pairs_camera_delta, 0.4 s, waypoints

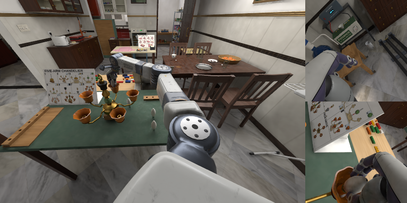R -307 -140 796, 1 79 62, -77 -39 51, 27, tips 15 26 124, 24 68 125, 6 68 124, -10 40 64, -22 40 58. L -607 479 -111, -9 77 64, 99 3 10, 96, tips 15 10 124, 24 -101 126, 6 -104 125, -10 -40 66, -22 -39 59. Base. Head -63 40. Camera 1374, 0 -77 -64

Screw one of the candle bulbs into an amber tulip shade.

R: position x=+0 y=+0 z=+0 rotation rx=+0.0 ry=+13.6 rz=+11.4 grip=-15 thumb thumb_x=+4 thumb_y=+34 thumb_z=-14 index index_x=-2 index_y=-18 index_z=-5 middle middle_x=+0 middle_y=-16 middle_z=-6 ring ring_x=+0 ring_y=+0 ring_z=-4 little little_x=+1 little_y=+1 little_z=-3 | L: position x=+0 y=+0 z=+0 thumb thumb_x=+0 thumb_y=+0 thumb_z=+0 index index_x=+0 index_y=-3 index_z=-1 middle middle_x=+0 middle_y=+0 middle_z=+0 ring ring_x=+0 ring_y=+0 ring_z=+0 little little_x=+0 little_y=+0 little_z=+0 | base forward=+0 left=+0 turn_left=+0.0 | head pan=+0.1 tilt=+0.0
